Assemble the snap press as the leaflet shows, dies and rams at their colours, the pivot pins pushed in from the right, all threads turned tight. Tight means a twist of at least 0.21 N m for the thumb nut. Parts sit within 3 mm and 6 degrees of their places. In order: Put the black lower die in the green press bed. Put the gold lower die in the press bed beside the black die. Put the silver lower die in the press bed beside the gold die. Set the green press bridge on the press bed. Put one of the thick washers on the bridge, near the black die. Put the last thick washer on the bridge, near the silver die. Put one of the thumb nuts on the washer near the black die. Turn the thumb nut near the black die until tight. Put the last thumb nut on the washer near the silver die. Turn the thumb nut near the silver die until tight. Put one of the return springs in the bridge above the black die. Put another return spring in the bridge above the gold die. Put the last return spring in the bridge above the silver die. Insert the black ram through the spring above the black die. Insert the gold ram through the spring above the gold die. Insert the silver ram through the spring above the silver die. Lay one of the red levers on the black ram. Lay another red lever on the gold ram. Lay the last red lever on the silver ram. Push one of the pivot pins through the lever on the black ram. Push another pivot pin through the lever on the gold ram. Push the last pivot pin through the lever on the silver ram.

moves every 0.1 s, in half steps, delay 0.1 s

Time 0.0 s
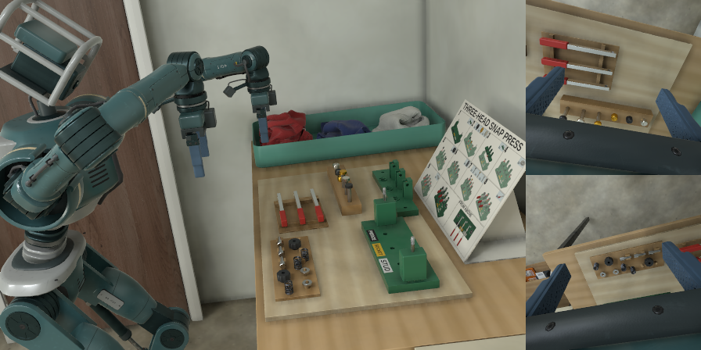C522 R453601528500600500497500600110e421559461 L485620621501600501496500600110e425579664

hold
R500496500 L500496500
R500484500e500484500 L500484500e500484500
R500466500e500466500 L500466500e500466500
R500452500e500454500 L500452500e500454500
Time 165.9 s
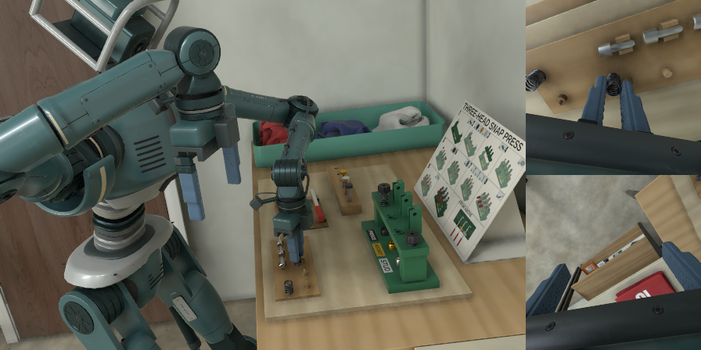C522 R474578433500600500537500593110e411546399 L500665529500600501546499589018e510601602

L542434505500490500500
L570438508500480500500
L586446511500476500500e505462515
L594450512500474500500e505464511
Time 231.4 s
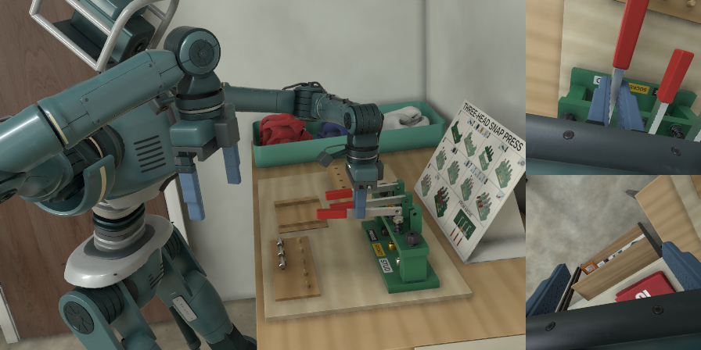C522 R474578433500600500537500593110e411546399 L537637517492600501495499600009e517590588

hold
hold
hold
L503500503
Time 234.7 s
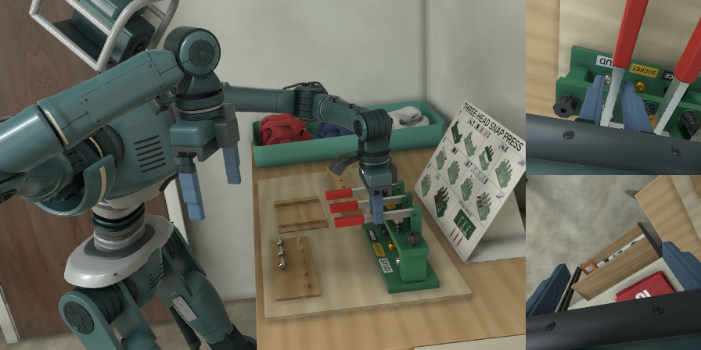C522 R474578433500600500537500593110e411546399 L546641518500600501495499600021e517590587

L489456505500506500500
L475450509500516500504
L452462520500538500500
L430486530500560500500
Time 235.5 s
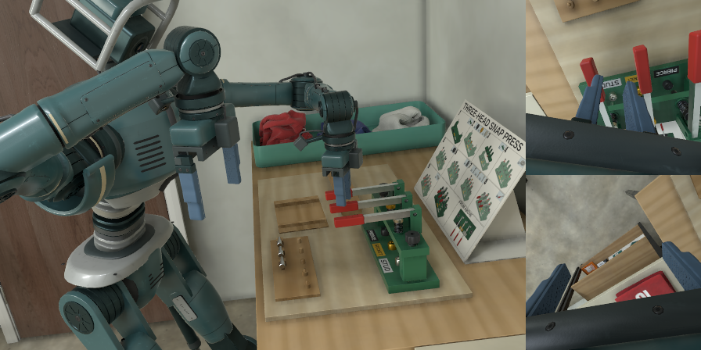C522 R474578433500600500537500593110e411546399 L527631526501600500547499588025e515586599

L414536533501572502500
L415548534501566502500
L420560532501560502500
L425568529500560500500
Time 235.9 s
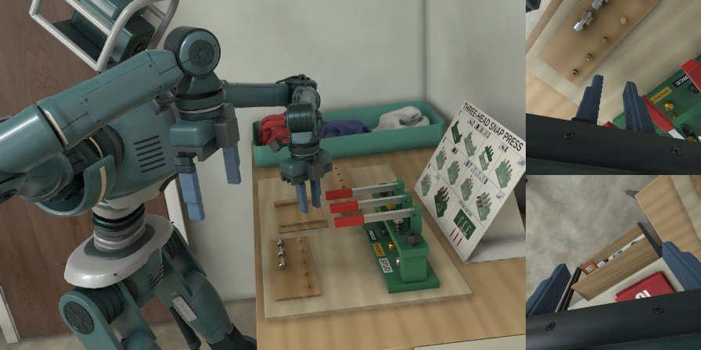C522 R474578433500600500537500593110e411546399 L506640534501600500588499548025e511591609

L431572527500558500500
L441572525500552500500
L457568517501534502500e488522508
L474558510501518502500
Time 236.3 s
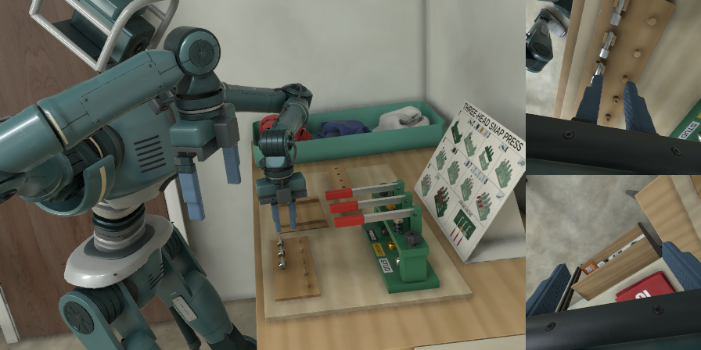C522 R474578433500600500537500593110e411546399 L492656539501600500600499509025e507597612

L488546503500508500500
L495534502
L498518501
hold
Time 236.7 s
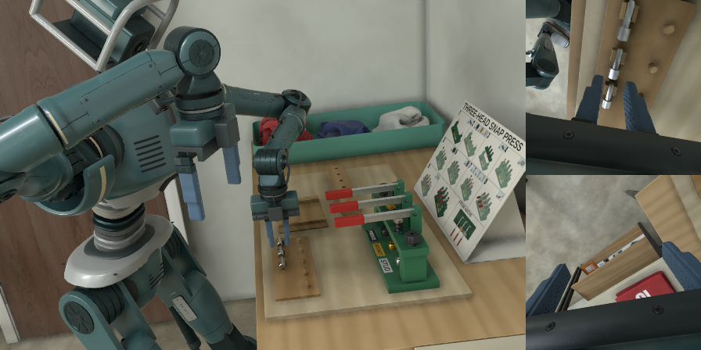C522 R474578433500600500537500593110e411546399 L490665540501600501600499504025e506600612

hold
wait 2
L500508500500502500500
L500518500500504500500
L498528501
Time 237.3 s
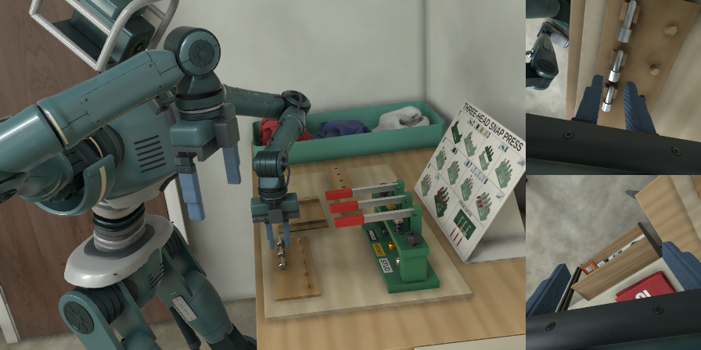C522 R474578433500600500537500593110e411546399 L490665540501600501600499503025e506600612

L498532501500502500500
L498528501
L500520500
L500510500
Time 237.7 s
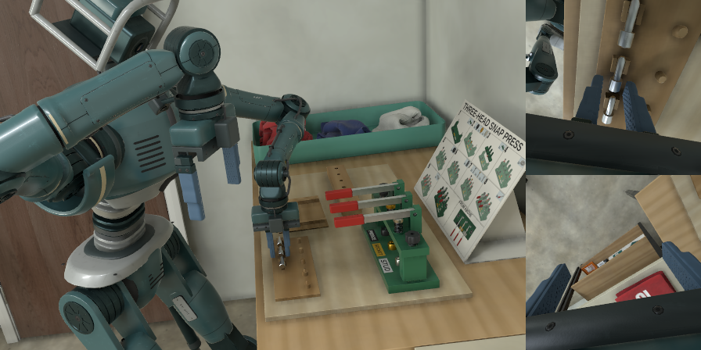C522 R474578433500600500537500593110e411546399 L490671540500600501600500501025e505603612

hold
hold
L500500500500500500497
hold
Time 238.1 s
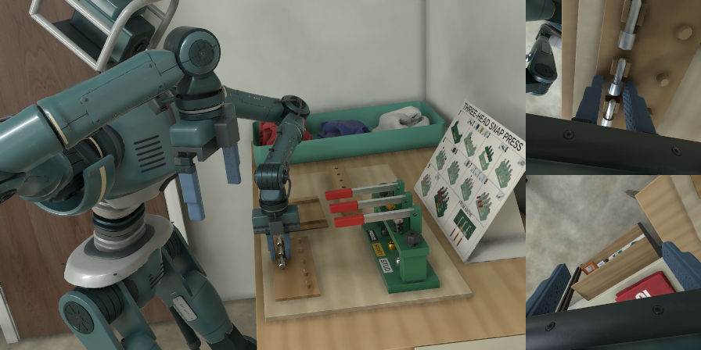C522 R474578433500600500537500593110e411546399 L490673540500600501600500501025e505603612

L500500500500500500497
hold
L500500500500500500497
hold
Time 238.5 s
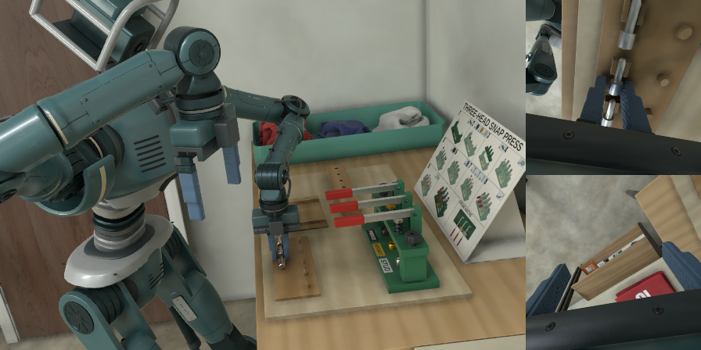C522 R474578433500600500537500593110e411546399 L490673540500600501600500501019e505603612

L500500500500500500497
hold
L500500500500500500497
hold
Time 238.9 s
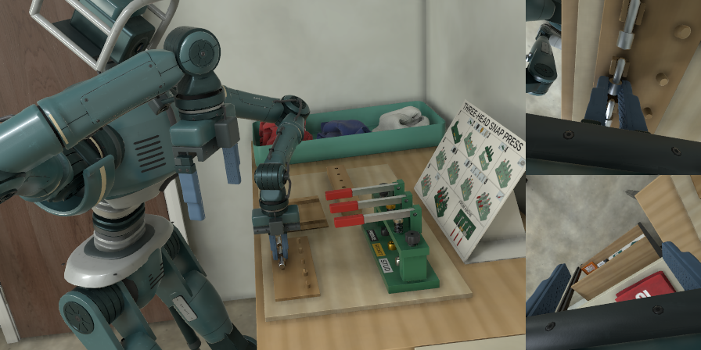C522 R474578433500600500537500593110e411546399 L490673540500600501600500501014e505603612

L500500500500500500497
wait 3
L500488500
L503472501
L510448502
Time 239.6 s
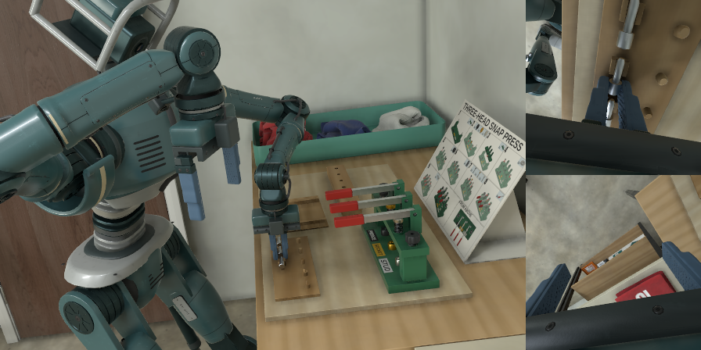C522 R474578433500600500537500593110e411546399 L490672540500600501600500501013e505603612

L521428502
L542418501
L560416501
L566418501
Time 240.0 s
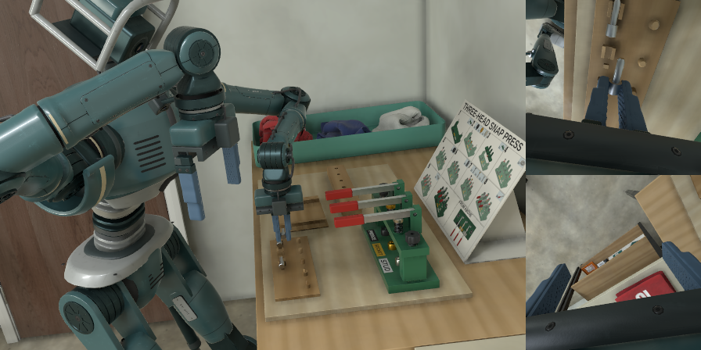C522 R474578433500600500537500593110e411546399 L495658540501600501600499501013e506596614

L571420501
L578426502500498500500e507458506
L584432501e508458503
L591442503
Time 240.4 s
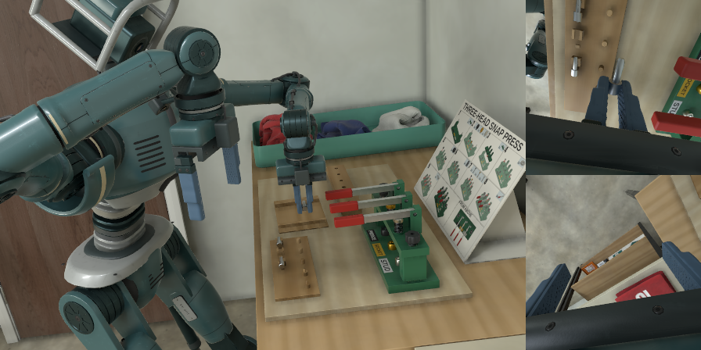C522 R474578433500600500537500593110e411546399 L510641541500600501600500502013e508587615

L596456503
L602468502499498498500
L604478501
L609484503
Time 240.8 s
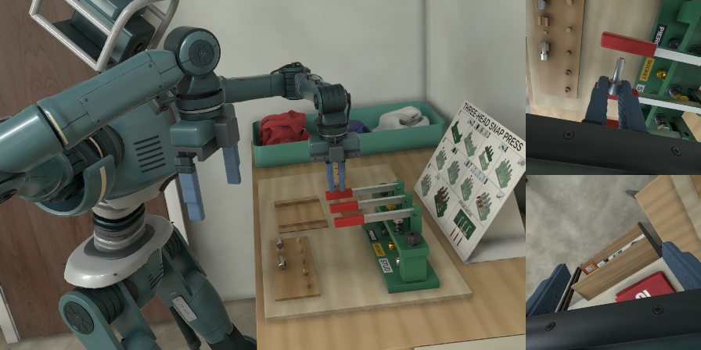C522 R474578433500600500537500593110e411546399 L530631541500600500600500503013e510582613

L609484503499498498500
L605488503
L597492502
L575510501
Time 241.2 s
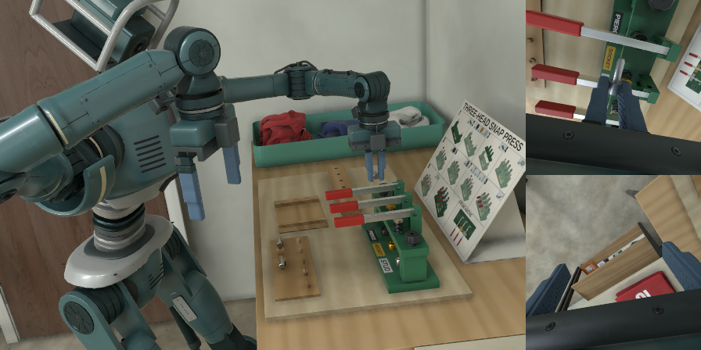C522 R474578433500600500537500593110e411546399 L555627542500600500600500504013e515580603

L554528502e508502474
L528536503
L511528500499500498500
L502518499
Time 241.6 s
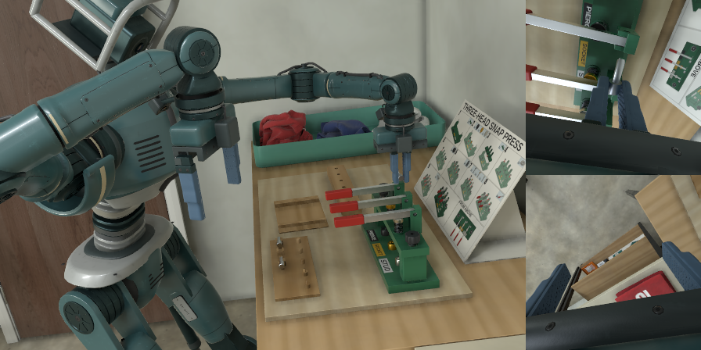C522 R474578433500600500537500593110e411546399 L564631543500600500600500504013e516581600

hold
L500502500
hold
L500502500
L500508500
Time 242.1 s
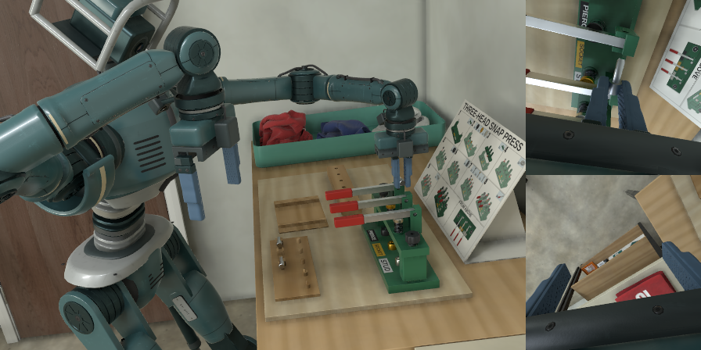C522 R474578433500600500537500593110e411546399 L565634543500600500600500504013e516582599

L499514498
L499514498500498500500
L500512496
L501514497
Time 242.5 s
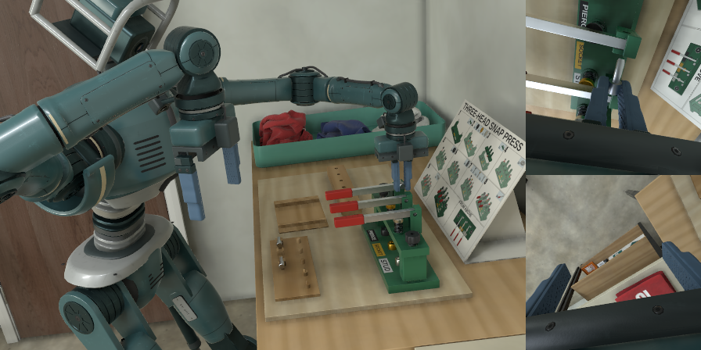C522 R474578433500600500537500593110e411546399 L565636542500600500600500505013e516583599

L499518498
L498520501
L499520503
L501514506
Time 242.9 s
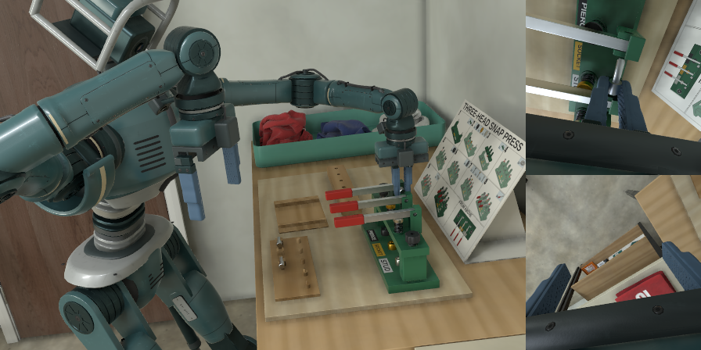C522 R474578433500600500537500593110e411546399 L565640542500600500600500505013e516585599

L500504511
hold
hold
hold
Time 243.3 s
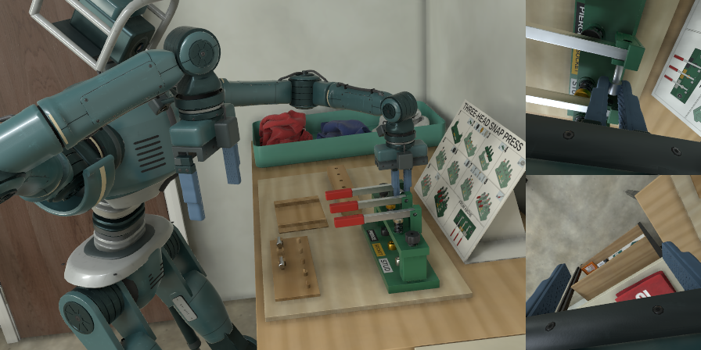C522 R474578433500600500537500593110e411546399 L565641544501600500600499505013e515585600

L501500506
L499500513
L499500518
L498500521
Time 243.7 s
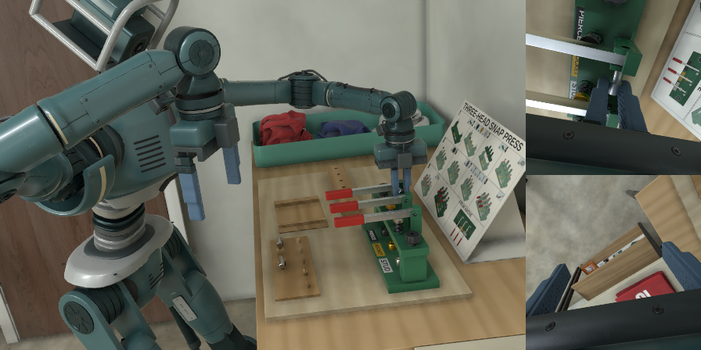C522 R474578433500600500537500593110e411546399 L565641545501600500600499505013e515585601

L499500518
L498500516
hold
hold
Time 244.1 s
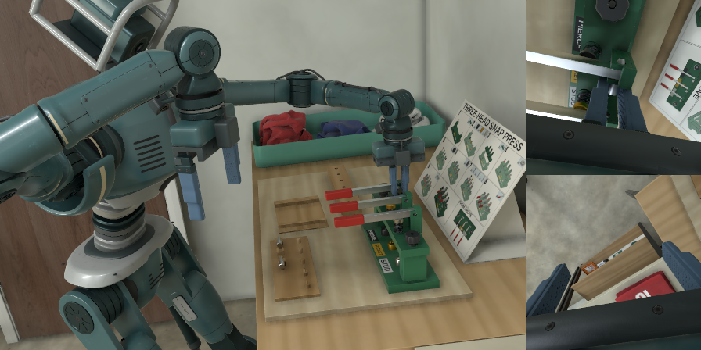C522 R474578433500600500537500593110e411546399 L564641549501600499600499505013e514585604

hold
hold
L501500502500500500513
hold
hold
